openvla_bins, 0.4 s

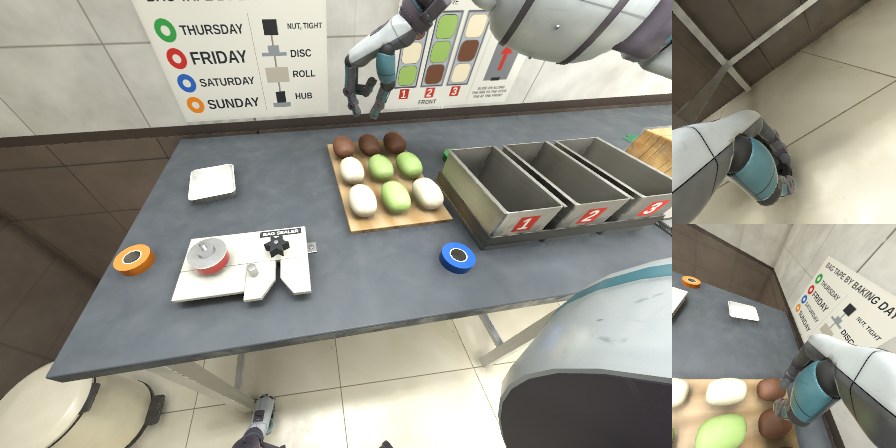R 68 -261 552, 1 68 73, -93 -27 26, 7, tips 21 39 153, 24 78 155, 9 54 93. L -254 741 941, -1 68 73, 15 72 -67, 20, tips 22 -37 152, 30 -76 154, 6 -79 154. Base. Camera 1227, 0 -68 -73

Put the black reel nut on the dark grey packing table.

128 128 128 128 128 128 16 128 128 128 128 128 128 128 128 128 130 98 90 128 127 126 10 128 123 128 128 130 128 128 130 127 128 128 128
